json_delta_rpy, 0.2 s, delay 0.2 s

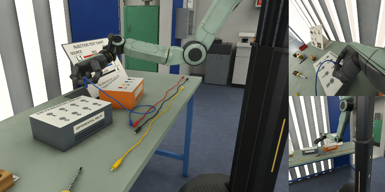R 714 80 154, 2 81 -58, 99 -9 -8, 0, tips 22 44 127, 25 68 130, 8 54 76, -14 52 68. Base. Camera 584 905 400, -11 -93 -34, -99 12 0

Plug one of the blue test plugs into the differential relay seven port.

{"arm": {"position": {"x": 15.9, "y": 34.9, "z": 3.0}, "rotation": {"roll": 1.5, "pitch": -0.1, "yaw": -1.2}}}
